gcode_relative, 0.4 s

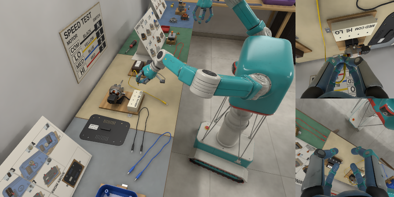R 416 -37 385, 0 0 -100, 0 100 0, 46, tips 0 -30 124, 30 0 123, 0 30 123, -30 0 123. L 621 366 149, 60 20 -77, -64 70 -32, 3, tips 0 4 121, 5 0 123, 0 -12 121, -12 0 121. Base. Camera 215 1066 823, 32 -63 -71, -90 -44 -1

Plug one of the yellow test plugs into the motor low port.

T1 G91 G1 X0.0 Y0.1 Z-0.4 A0.0 B0.0 C0.0 S46.5
T2 G91 G1 X3.5 Y0.1 Z-37.8 A-7.2 B-5.3 C4.1 S0.4
